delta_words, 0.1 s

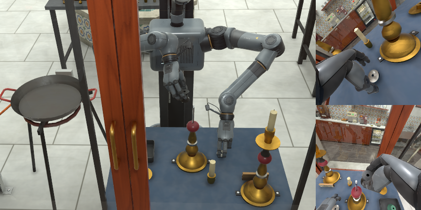R 79 936 1268, 44 88 -17, -36 0 -93, 17, tips 16 28 123, 25 62 125, 6 60 124, -14 43 57. L 256 1267 1296, 0 100 0, 9 0 100, 76, tips 17 0 124, 28 -93 125, 6 -93 125, -13 -40 67. Base. Camera 1314, -2 61 79, 100 3 0

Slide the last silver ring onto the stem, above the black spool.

R right 3 near 1 tipaway 0 close 15t502516496i499491497m500494497r500499500 L right 0 open 1t500501500i500500500m500500500r500500500 B500500500
